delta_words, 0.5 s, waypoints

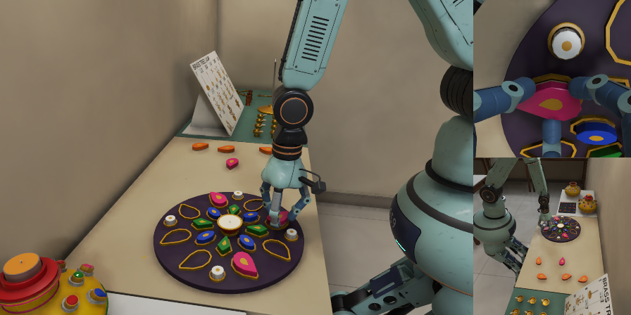R 108 414 583, 0 100 0, -99 0 -13, 34, tips 0 -25 146, 21 12 146, -23 13 146. Base. Camera 1209, 1 43 91, 100 -3 0

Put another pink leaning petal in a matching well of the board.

R down 3 close 15t500504499i492498497m507496497 B500500500
